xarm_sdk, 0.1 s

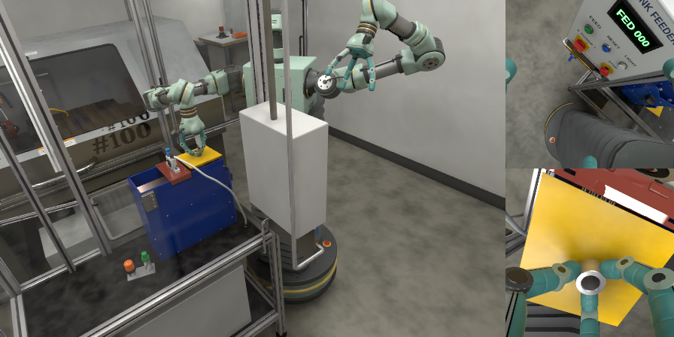R 455 -174 366, 4 6 -100, -57 -82 -7, 20, tips 0 -18 145, 17 10 145, -15 9 145. L 270 344 616, 55 -19 -81, 58 -61 54, 142, tips 0 82 147, 71 -41 147, -71 -41 147. Base. Camera 1364 586 1001, -73 -42 -53, -44 89 -9
right.set_servo_cartesian([454.6, -173.5, 366.0, -175.9, -0.1, -34.8])
right.set_gripper_position(123)
right.move_thumb(0.0, -18.0, 144.5)
right.move_index(16.6, 9.5, 144.9)
right.move_middle(-15.4, 8.5, 144.6)
left.set_servo_cartesian([269.7, 344.4, 615.6, 146.6, -13.3, 52.2])
left.set_gripper_position(850)
left.move_thumb(0.0, 82.0, 146.6)
left.move_index(71.1, -41.0, 146.5)
left.move_middle(-71.1, -41.0, 146.5)
base.move(0.0, 0.0, 0.0)

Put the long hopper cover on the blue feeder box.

right.set_servo_cartesian([453.5, -173.1, 362.3, -179.0, -0.5, -34.7])
right.set_gripper_position(33)
right.move_thumb(0.0, 7.8, 128.7)
right.move_index(-16.5, -9.1, 118.0)
right.move_middle(15.5, -9.5, 120.6)
left.set_servo_cartesian([269.5, 344.2, 615.7, 146.7, -13.4, 52.2])
base.move(0.0, 0.1, 0.0)
